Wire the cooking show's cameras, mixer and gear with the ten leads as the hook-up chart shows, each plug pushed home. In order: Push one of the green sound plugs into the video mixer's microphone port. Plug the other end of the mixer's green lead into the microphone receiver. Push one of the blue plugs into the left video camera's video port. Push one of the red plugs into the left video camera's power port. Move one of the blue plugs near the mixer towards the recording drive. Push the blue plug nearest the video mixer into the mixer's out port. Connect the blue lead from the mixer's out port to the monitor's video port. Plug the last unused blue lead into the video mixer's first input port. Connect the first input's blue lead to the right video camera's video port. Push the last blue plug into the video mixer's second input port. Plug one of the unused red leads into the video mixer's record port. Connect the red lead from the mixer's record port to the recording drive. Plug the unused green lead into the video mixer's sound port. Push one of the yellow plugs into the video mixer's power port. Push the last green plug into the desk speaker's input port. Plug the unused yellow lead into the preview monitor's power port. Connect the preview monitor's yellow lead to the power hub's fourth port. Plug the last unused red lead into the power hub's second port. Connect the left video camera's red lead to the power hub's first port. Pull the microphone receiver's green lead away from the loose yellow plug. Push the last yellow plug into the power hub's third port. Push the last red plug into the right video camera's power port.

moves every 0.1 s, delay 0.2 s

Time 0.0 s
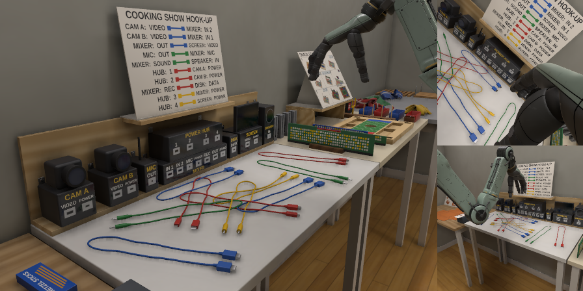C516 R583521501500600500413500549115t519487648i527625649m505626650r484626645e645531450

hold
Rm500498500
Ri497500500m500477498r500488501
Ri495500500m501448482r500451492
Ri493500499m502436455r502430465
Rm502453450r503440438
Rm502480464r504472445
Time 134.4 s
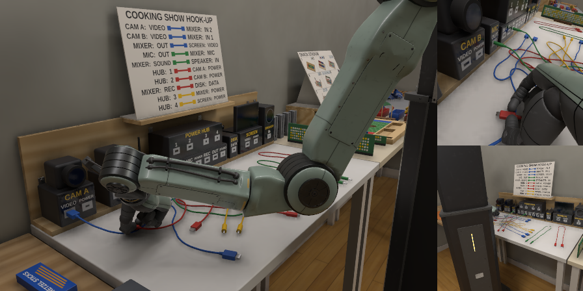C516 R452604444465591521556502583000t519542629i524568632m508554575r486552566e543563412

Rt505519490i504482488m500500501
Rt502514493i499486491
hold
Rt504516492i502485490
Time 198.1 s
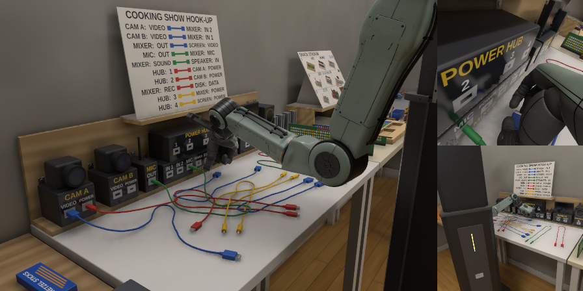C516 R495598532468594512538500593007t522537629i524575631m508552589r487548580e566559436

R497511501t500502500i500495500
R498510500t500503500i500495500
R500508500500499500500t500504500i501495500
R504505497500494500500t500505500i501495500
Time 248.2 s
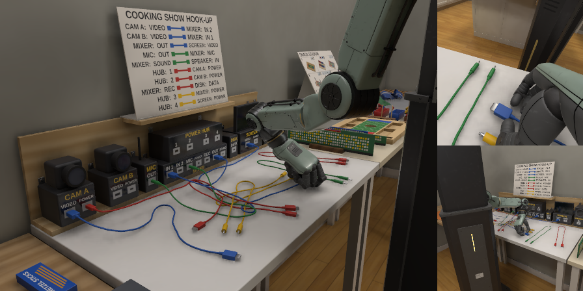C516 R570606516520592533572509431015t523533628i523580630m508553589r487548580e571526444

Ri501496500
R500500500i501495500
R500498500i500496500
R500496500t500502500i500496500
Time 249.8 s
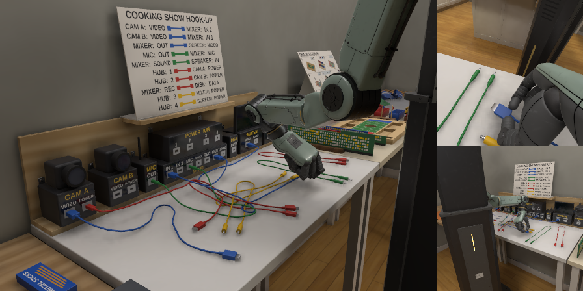C516 R569599517520592533572509431005t523538630i524571630m508553579r487549572e571526443

R502513498498500498500
R501510499m500500499r500501498
R500505500
hold
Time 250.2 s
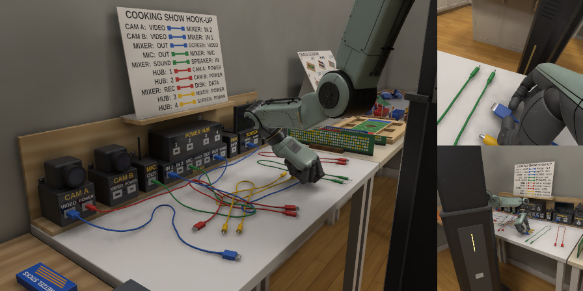C516 R570604516523593530572504431006t523538630i524571630m508554576r487550569e570525445

Ri505477485r499501500
hold
Rt502523487
R500500500500500500500
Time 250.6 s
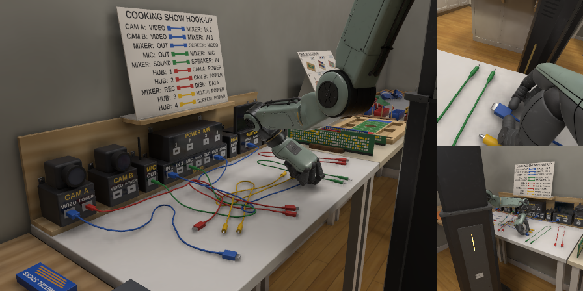C516 R570604516524592530572504430005t523539628i524572632m508554576r487551567e570525446

hold
hold
hold
R500500500
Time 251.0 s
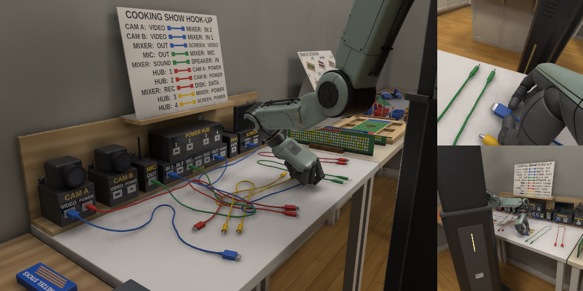C516 R570604516524592530572504430005t523539628i524572632m508554576r486551568e570525446

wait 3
Rt502522488
Rt501511495i502488493
Rt500499500i500499500
Ri500501500
Rt500499500
Rt500499500i500502500
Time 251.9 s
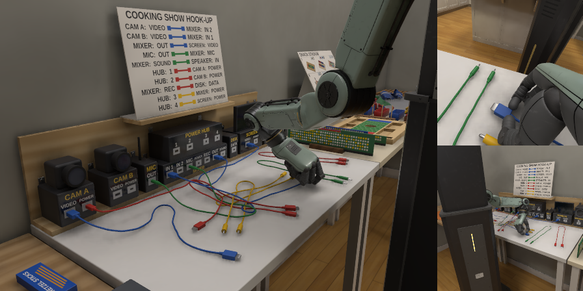C516 R570604516524592530572504430005t523539629i524572632m508554576r486551568e570525446

Rt500498500i500502500
Rt500494500i499506500m500500501r500499501
Ri499507499m500499507r500498506
Rt499497500i499505499r501497508
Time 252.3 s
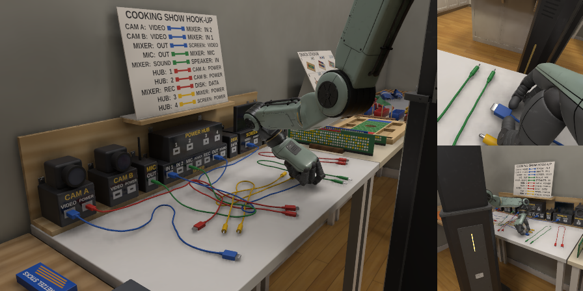C516 R570604516524592530572504430008t523537629i524574632m508554576r486551568e570525446

Rm500500507r501498508
Rm500500507r500499506
Rm500500506r500500504
Ri500499499
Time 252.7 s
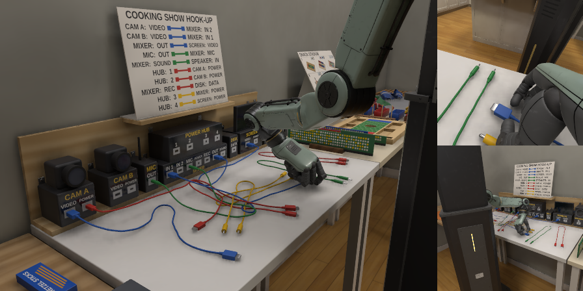C516 R570604516524592530572504430015t522533628i523580631m508553584r487548576e570525446

Rm500500502
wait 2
R500503500498500502500
R500506501496500504500
hold
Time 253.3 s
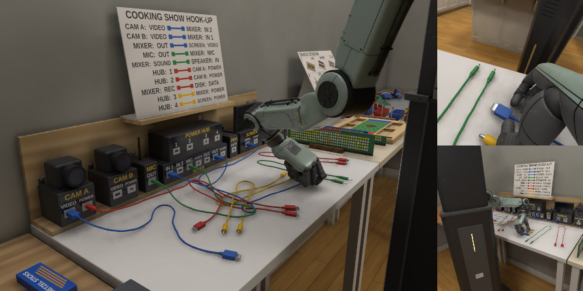C516 R570604516524592530572504430014t522533628i523579630m508553589r487548579e570525446

R501503500
hold
hold
Rt500503500i500497500
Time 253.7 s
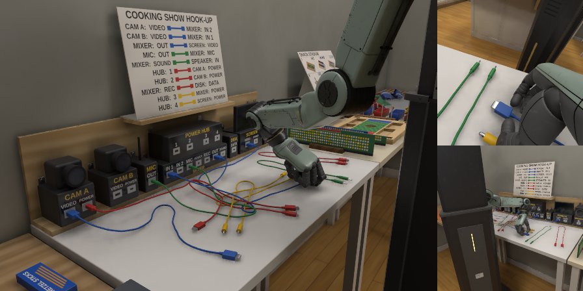C516 R570605517520594527572505430014t522533628i523579630m508553589r487548579e570525447

Rt500505500i500496500
Ri500496500
Ri500495500
Ri500495500
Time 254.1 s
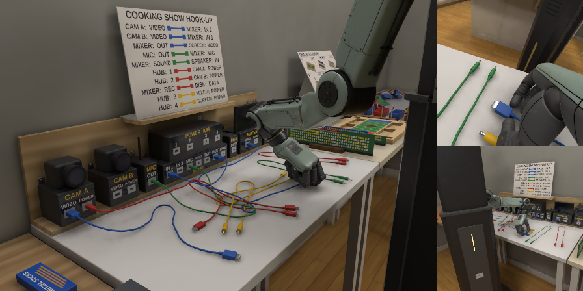C516 R570605517519594528572506430010t522536628i523577630m508553589r487548579e570525446

Rt500502500i500495500
Rt501502499i501497499
Rt502511495i502489494m500500497r500500498
Rt503520490i504482489m500499496r500500496
